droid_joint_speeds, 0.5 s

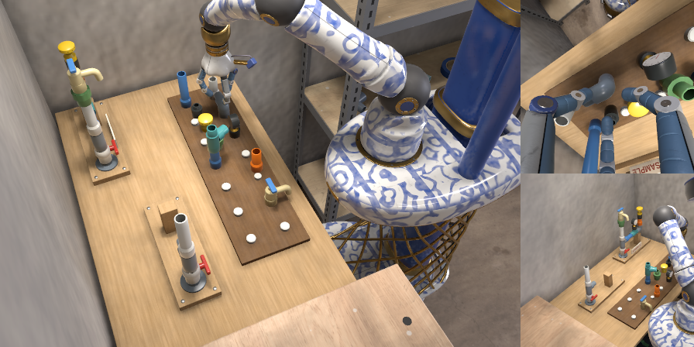R joints 25 49 -42 97 41 51 -113, 345 -399 98, 0 1 -100, 88 48 1, 45, tips 0 -30 146, 27 15 146, -27 15 146. Torso joints 554. Base. Camera 681 648 1091, -25 -58 -78, -91 40 0

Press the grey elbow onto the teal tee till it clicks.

[0.11, 0.18, 0.17, -0.01, 0.11, -0.20, -0.09, 0.68, 0.000, 0.000, 0.000, 0.000, 0.000, 0.000, 0.000, 0.000, 0.000, 0.000, 0.000, 0.000, 0.000]
